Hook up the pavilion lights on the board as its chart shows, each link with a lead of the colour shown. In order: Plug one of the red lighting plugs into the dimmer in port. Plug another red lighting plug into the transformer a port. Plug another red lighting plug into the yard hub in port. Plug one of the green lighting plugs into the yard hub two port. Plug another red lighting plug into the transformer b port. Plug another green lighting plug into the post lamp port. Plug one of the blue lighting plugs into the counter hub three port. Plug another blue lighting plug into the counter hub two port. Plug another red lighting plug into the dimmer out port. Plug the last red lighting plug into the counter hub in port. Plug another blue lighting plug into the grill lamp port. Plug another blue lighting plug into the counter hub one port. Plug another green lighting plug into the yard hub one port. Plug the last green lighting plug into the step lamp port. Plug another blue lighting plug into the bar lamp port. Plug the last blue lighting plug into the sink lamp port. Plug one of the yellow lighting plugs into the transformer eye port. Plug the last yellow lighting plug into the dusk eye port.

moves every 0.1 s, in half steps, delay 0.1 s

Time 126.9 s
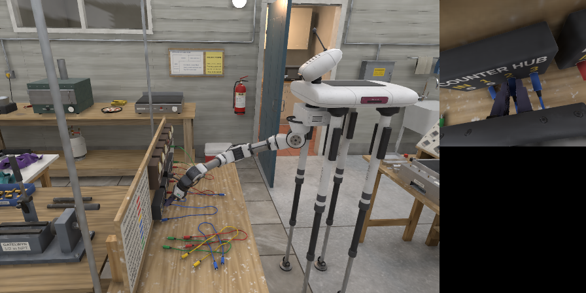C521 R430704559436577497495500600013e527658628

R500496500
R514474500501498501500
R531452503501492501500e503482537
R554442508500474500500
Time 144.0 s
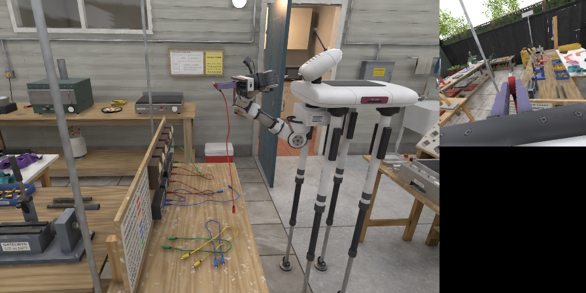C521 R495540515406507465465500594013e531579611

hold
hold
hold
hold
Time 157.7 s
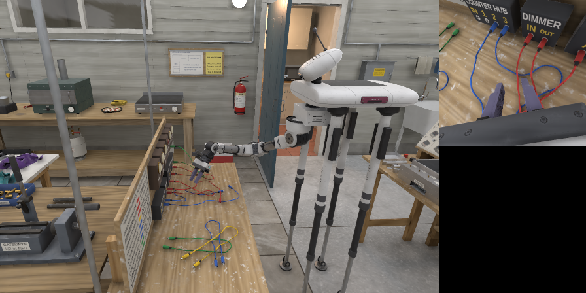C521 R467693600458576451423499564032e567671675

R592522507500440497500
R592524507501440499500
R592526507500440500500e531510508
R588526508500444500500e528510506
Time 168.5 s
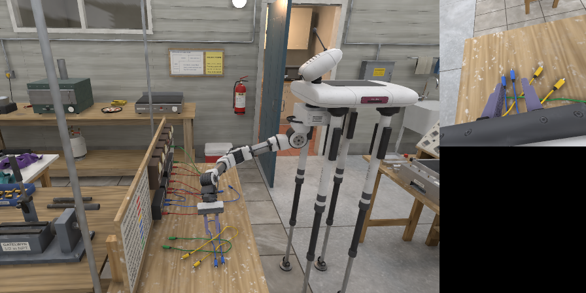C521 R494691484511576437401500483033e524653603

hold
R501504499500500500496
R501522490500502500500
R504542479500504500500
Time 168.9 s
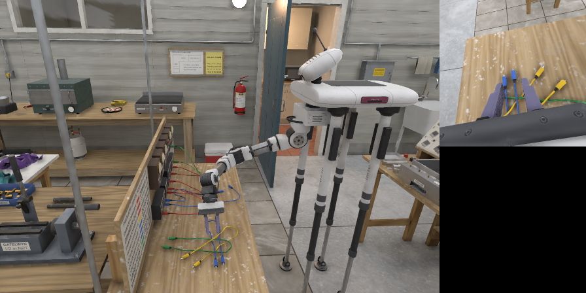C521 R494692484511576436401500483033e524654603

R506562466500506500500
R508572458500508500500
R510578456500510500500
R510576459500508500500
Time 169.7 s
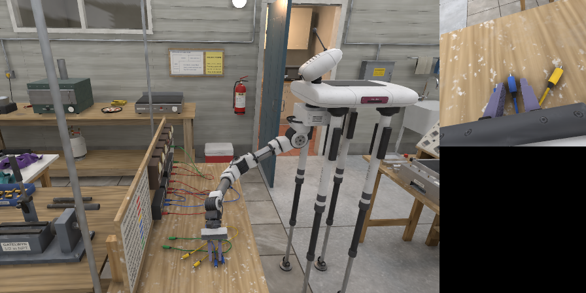C521 R497717471506577436400501491029e530663590

hold
hold
R500506500501500501500
R500506500501500501472
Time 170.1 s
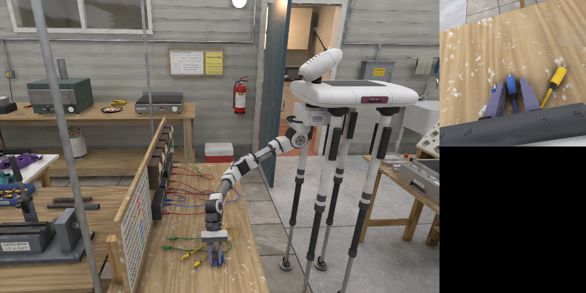C521 R497718471506576436400500491028e530663590

hold
hold
hold
hold
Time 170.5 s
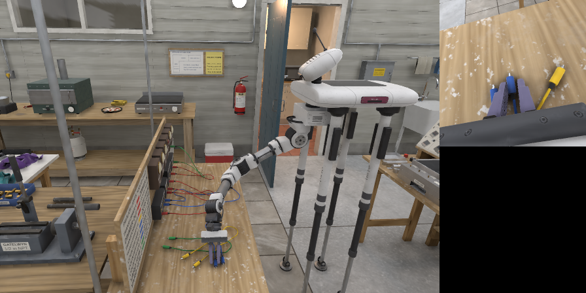C521 R497718471505576436400499492013e530663590

hold
hold
hold
R503476503
R503444506499502499500
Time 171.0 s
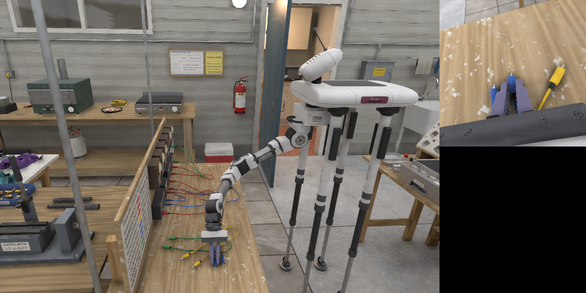C521 R497718471505577436400499492013e529663591

R497412520494512500500
R499400535492520500500e482482564
R496394547492526500500e486484574
R496394547490526499500e489482571
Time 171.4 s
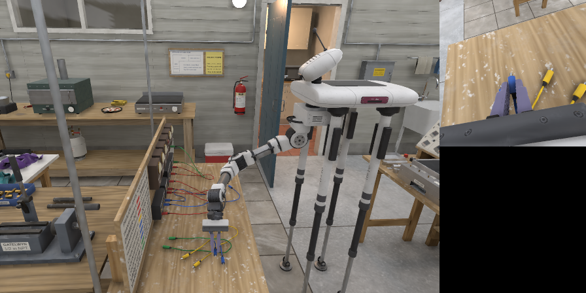C521 R497700476498574433400499502013e526658603

R496394547489528500500
R496394547489528500500
R499394544489528503500
R499394541489528503500
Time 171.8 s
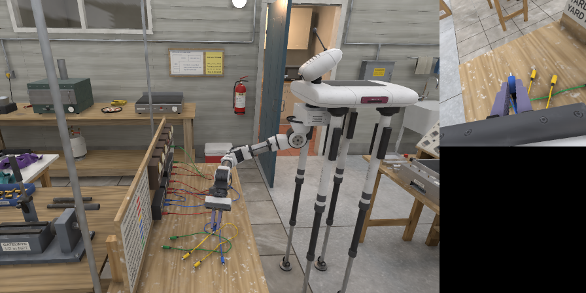C521 R496678486483568429403500522013e524654615

R499390535487528504500
R500390531486530506500
R504388527486530509500
R506386525484530510500
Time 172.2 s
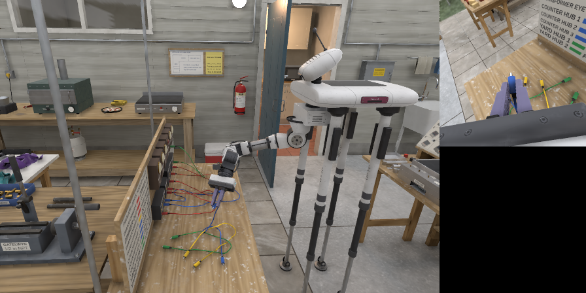C521 R495655493465560428410499543013e522648620

R504386524484530510500
R503386523484532510500
R503386523484532510500
R504386521486530511500
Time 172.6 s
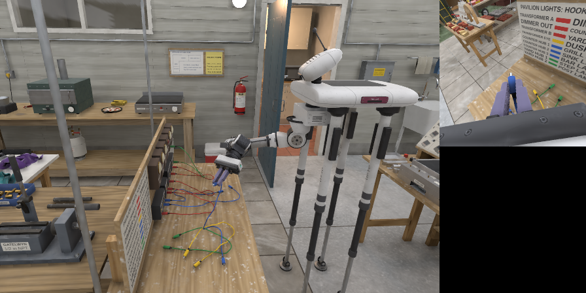C521 R496631498445549432422498562013e520640618

R504386518486530511500
R503384517487530513500
R501382513489530514500
R500382511487528516500
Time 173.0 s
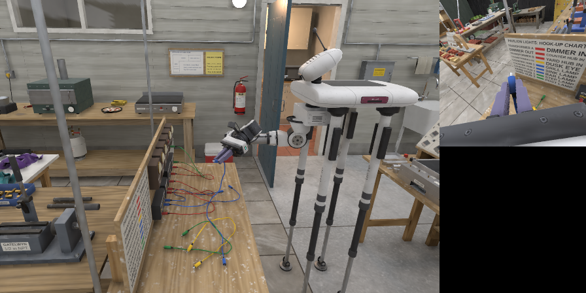C521 R497607502428537441437499577013e519626612

R501382513487526516500
R500384514490526516500e508406477
R501382516492522514500e516392490
R501382518492518514500e520402491
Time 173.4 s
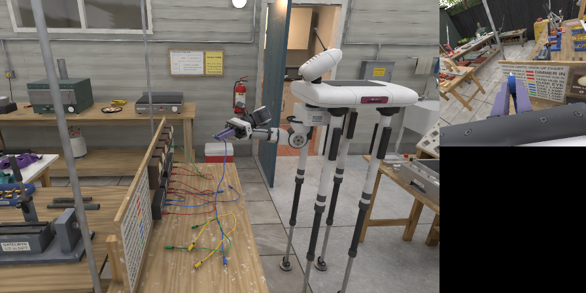C521 R497583505415524454452500588013e520607607

R501384521493514513500
R499388521496512513500
R499388521496510513500
R501394521494508511500
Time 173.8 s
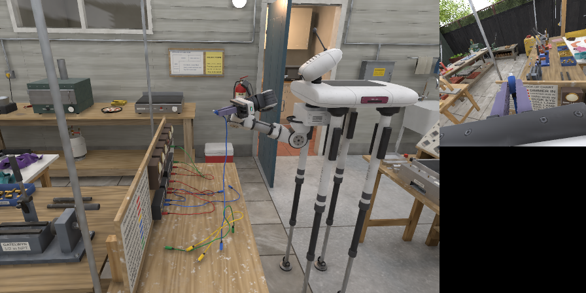C521 R496559509409514462461500592013e524593605

R501416518496506510500
R499442513497504508500
R499468507
hold
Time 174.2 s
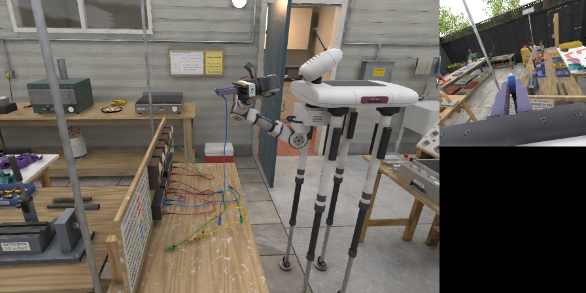C521 R497543512407507465465500594013e527586605

hold
hold
hold
hold
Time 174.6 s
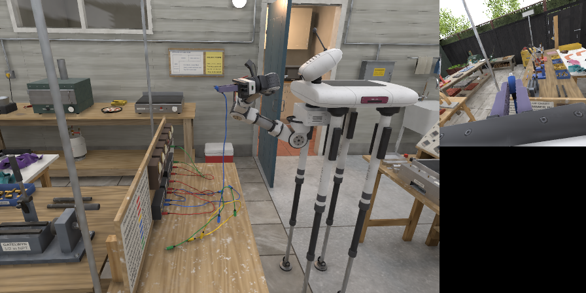C521 R497543512407507465465500594013e527586605

hold
hold
hold
hold
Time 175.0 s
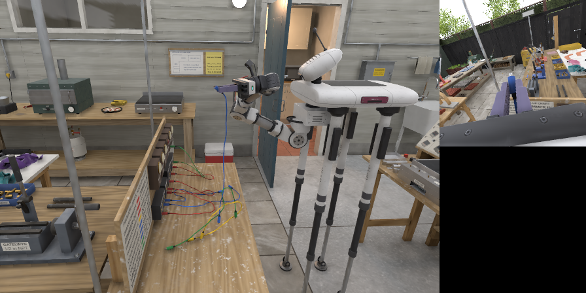C521 R497543512407507465465500594013e527586605

hold
hold
hold
hold
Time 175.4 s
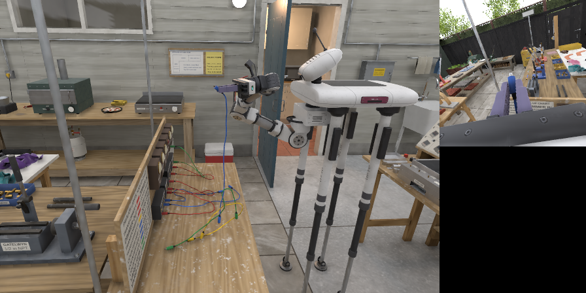C521 R497543512407507465465500594013e527586605

hold
hold
hold
hold
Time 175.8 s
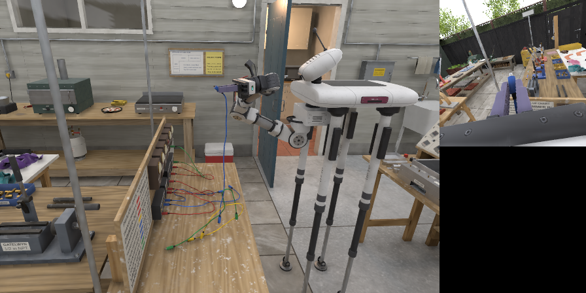C521 R497543512407507465465500594013e527586605

hold
hold
hold
hold
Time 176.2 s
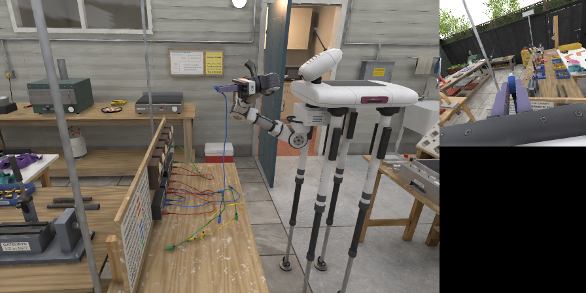C521 R497543512407507465465500594013e527586605

hold
hold
hold
R490478499
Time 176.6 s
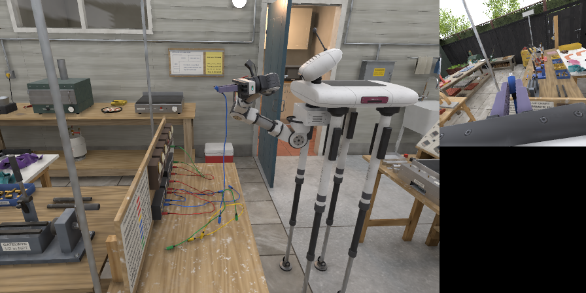C521 R497543512407507465465500594013e527586605

R477454497499502501500
R466430494499500504500
R460416494497500506500
R458410494497500506500
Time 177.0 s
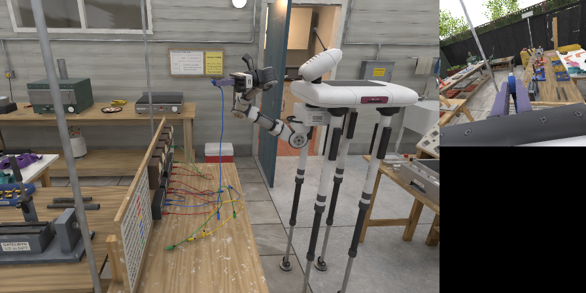C521 R491533512406506466465500594013e530581602

R462416496497500506500
R470434496
R479454499499500504500
R490476499
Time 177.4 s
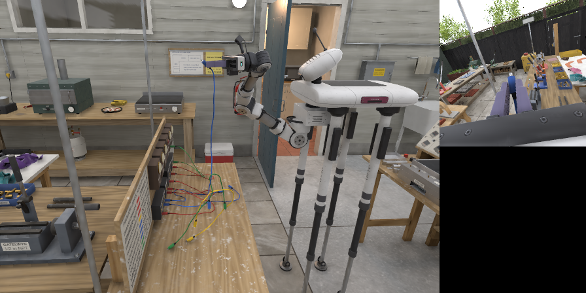C521 R484517511406503466466500594013e535575597

R497490500
hold
hold
hold
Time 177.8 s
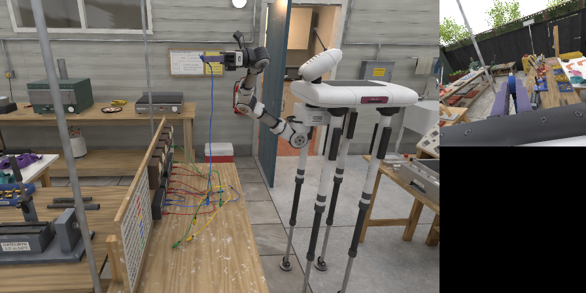C521 R483515510406502466466500594013e535574597

hold
hold
hold
hold
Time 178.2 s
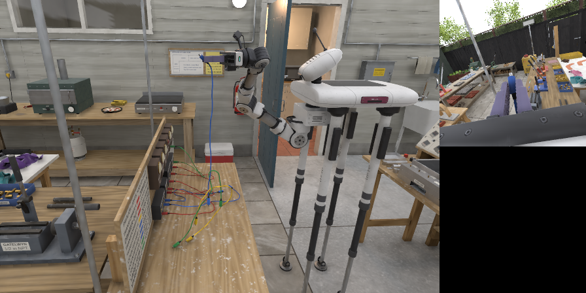C521 R483515511406502466466500594013e535574597

hold
R500500500
hold
hold
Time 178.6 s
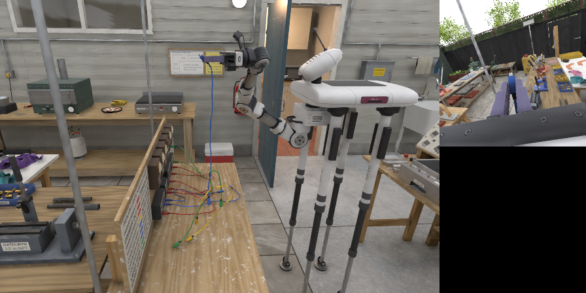C521 R483515510406502466466500594013e535574597

hold
hold
R507476487499494501500
R514450472499486504500
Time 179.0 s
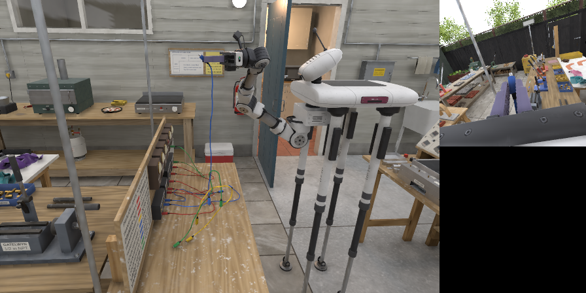C521 R483515510406502465465500594013e535574596

R523430449496478507500
R527428431494472508500
R525446409494470508500
R525468395494470508500e524502431
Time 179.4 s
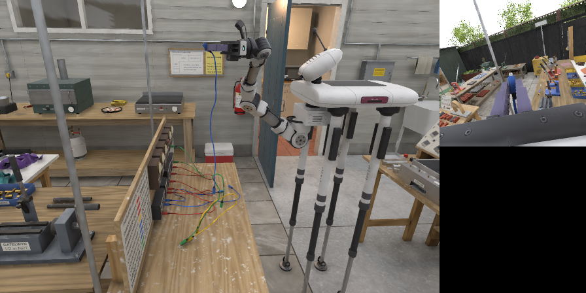C521 R487502499413498451451501587013e541569587

R522486387494472508500e521512428
R521496385494472508500
R520500390494474508500
R518500400494474506500
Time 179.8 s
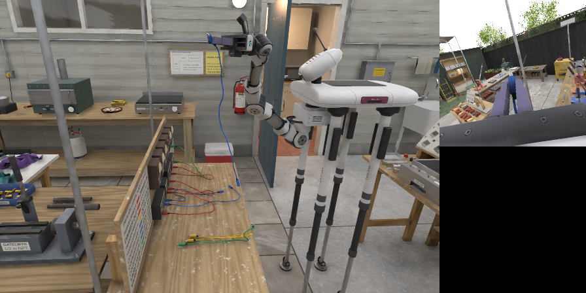C521 R492499476425491434434501575013e547571572

R515500419496480504500
R511502443497486503500
R507502470
hold
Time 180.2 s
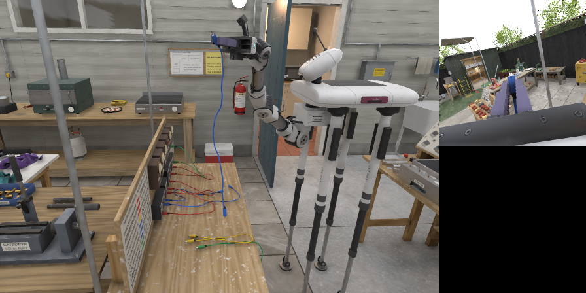C521 R495499460434488426425500566013e553571563

hold
hold
hold
hold
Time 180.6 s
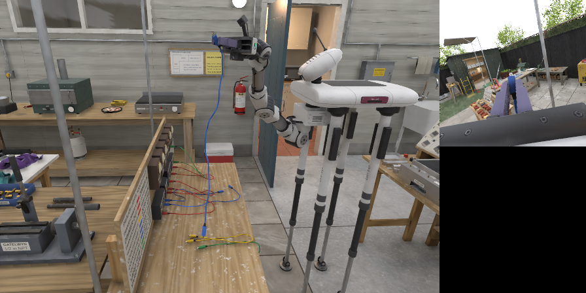C521 R495499460434488426425500566013e553571563

hold
hold
hold
hold
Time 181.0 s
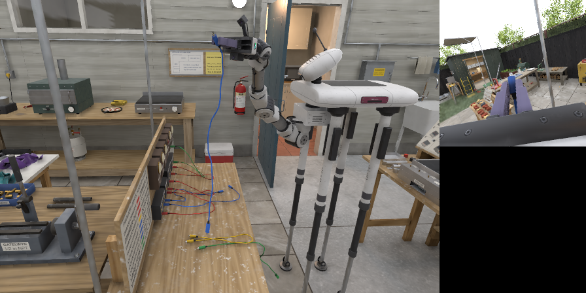C521 R495499460434488426425500566013e553571563

hold
hold
hold
hold
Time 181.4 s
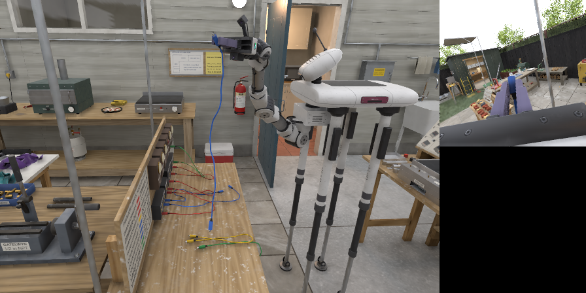C521 R495499460434488426425500566013e553571563

hold
hold
hold
hold
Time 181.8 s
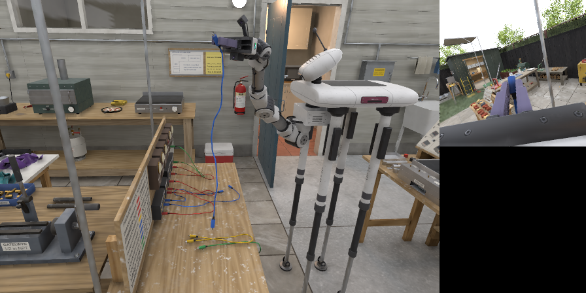C521 R495499460434488426425500566013e553571563

hold
hold
hold
hold
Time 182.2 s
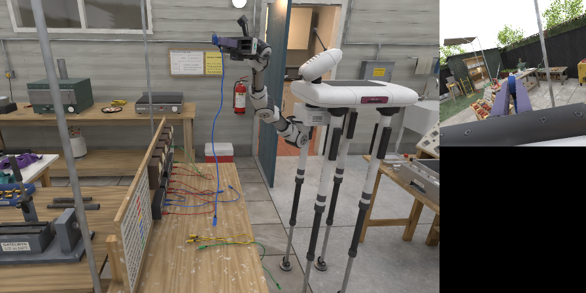C521 R495499460434488426425500566013e553571563

hold
hold
hold
hold
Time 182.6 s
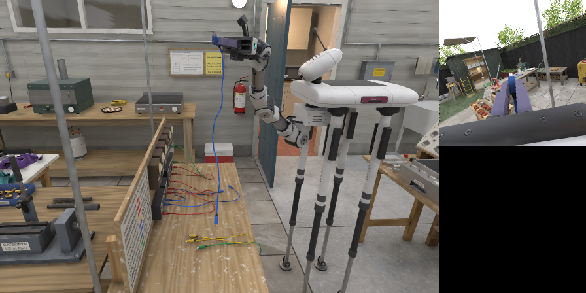C521 R495499460434488426425500566013e553571563

hold
hold
hold
hold
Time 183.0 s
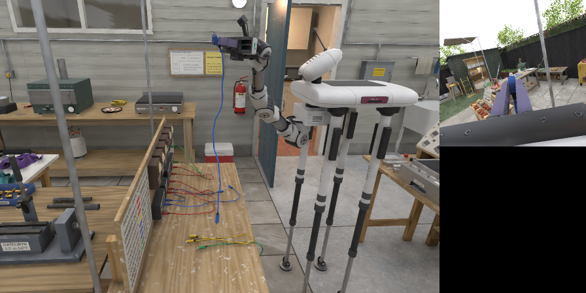C521 R495499460434488426425500566013e553571563

hold
hold
hold
hold
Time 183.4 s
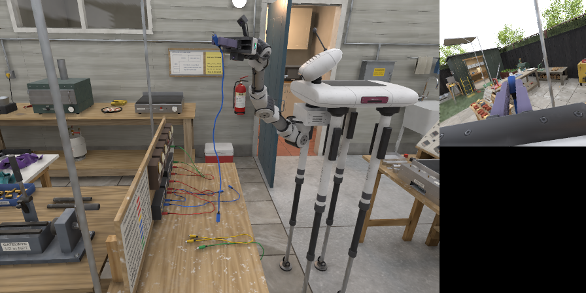C521 R495499460434488426425500566013e553571563

hold
hold
hold
hold
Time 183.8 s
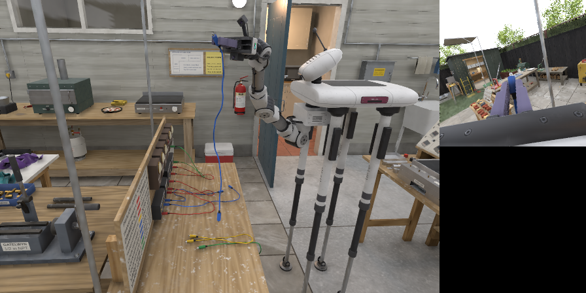C521 R495499460434488426425500566013e553571563

hold
hold
hold
hold
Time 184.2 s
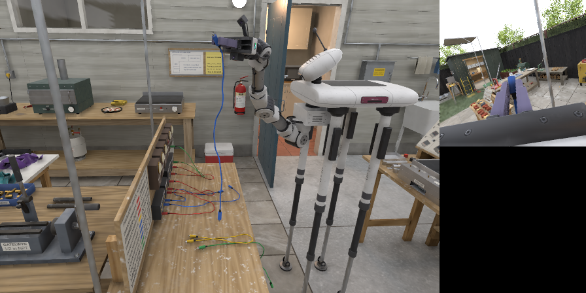C521 R495499460434488426425500566013e553571563

hold
hold
hold
hold
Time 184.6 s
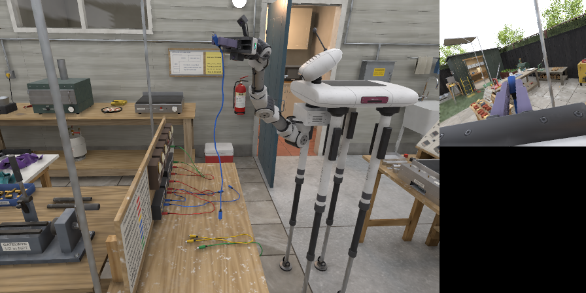C521 R495499460434488426425500566013e553571563

hold
hold
hold
hold
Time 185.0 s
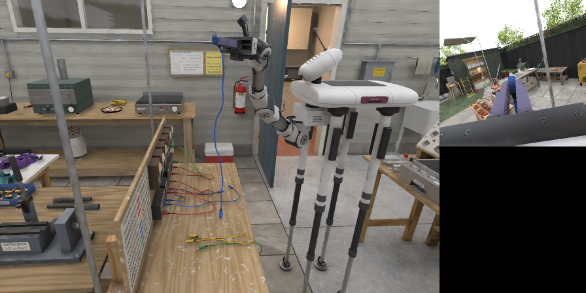C521 R495499460434488426425500566013e553571563

hold
hold
hold
hold
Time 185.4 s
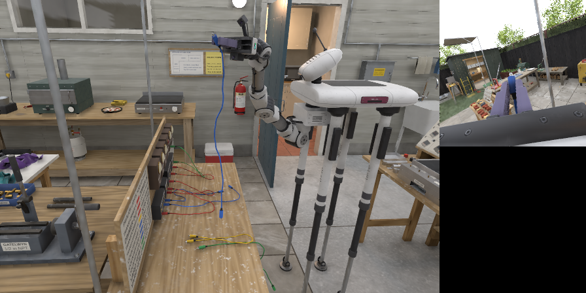C521 R495499460434488426425500566013e553571563

hold
hold
hold
hold
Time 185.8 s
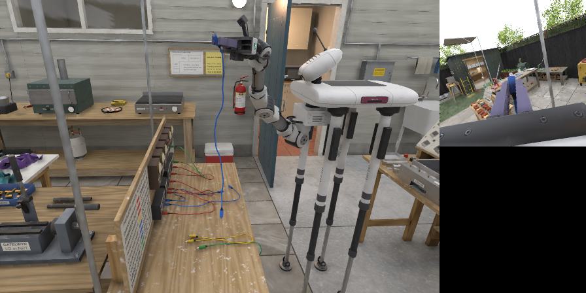C521 R495499460434488426425500566013e553571563

hold
hold
hold
hold
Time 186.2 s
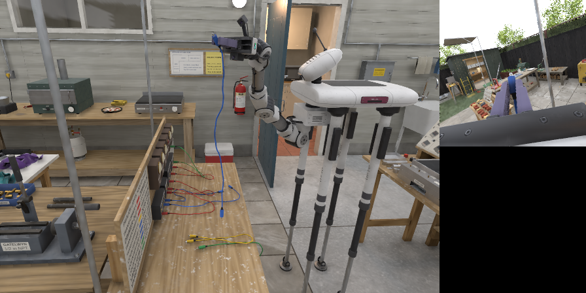C521 R495499460434488426425500566013e553571563

hold
hold
hold
hold
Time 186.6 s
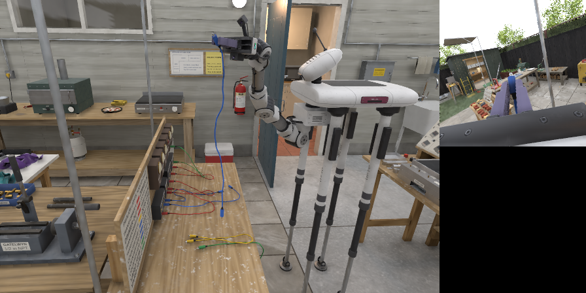C521 R495499460434488426425500566013e553571563

hold
hold
hold
hold
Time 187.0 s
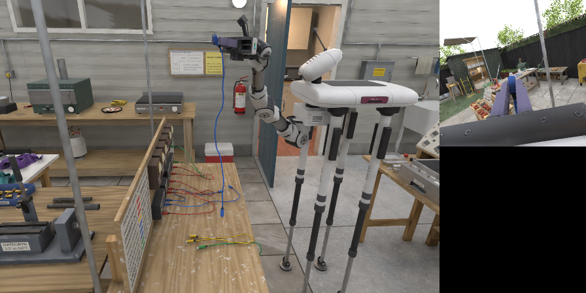C521 R495499460434488426425500566013e553571563

hold
hold
hold
hold
